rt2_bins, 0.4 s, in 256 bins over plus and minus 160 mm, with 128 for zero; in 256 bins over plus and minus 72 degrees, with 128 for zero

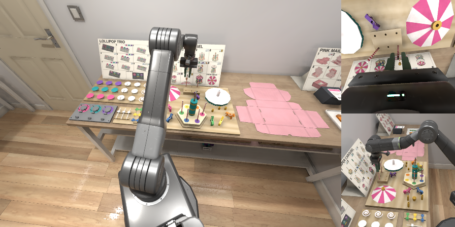R 597 -445 142, 0 0 -100, 50 87 0, 18. Camera -97 -32 685, 59 -24 -77, -38 -92 0

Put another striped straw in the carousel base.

0 128 128 128 128 128 128 237
